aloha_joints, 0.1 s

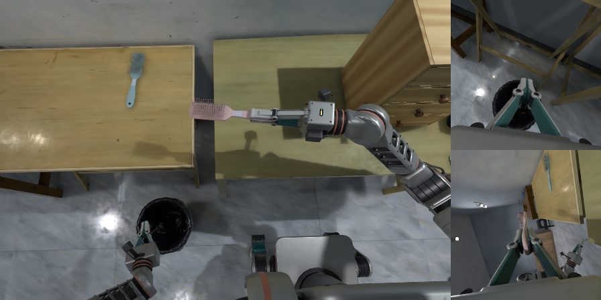R joints 63 -2 -48 98 -134 55 62, 561 257 1017, 17 97 -14, -2 -14 -99, 10. L joints 26 97 -98 111 -46 -55 -6, 297 652 586, 68 19 -70, 26 -96 0, 0. Torso joints 179. Camera 294 346 1649, 27 -1 -96, -3 -100 0
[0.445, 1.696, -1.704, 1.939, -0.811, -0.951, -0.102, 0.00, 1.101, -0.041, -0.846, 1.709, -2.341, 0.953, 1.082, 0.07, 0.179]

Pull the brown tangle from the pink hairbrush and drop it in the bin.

[0.445, 1.696, -1.704, 1.939, -0.812, -0.952, -0.102, 0.00, 1.100, -0.041, -0.845, 1.709, -2.341, 0.952, 1.081, 0.00, 0.179]
